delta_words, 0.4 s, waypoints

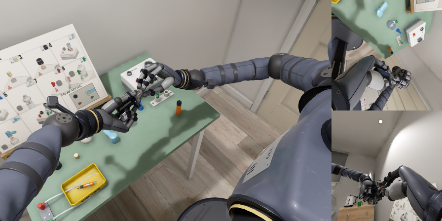R -57 479 440, -68 8 -73, -38 -89 26, 10, tips 15 34 124, 23 57 125, 6 60 125, -10 42 60, -22 40 54. L -85 482 411, 68 -12 72, -10 -99 -7, 12, tips 15 -32 124, 23 -60 125, 6 -58 125, -10 -43 56, -22 -42 51. Base. Camera 786, 1 80 60, 100 -1 0

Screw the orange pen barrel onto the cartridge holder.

R right 28 down 9 away 32 tipaway 7 ccw 1 open 25t500488500i500515500m500512500r500498504l501498504 L right 0 tipaway 0 close 12t501485495i498508497m501507497r500500500l501501501 B500500500
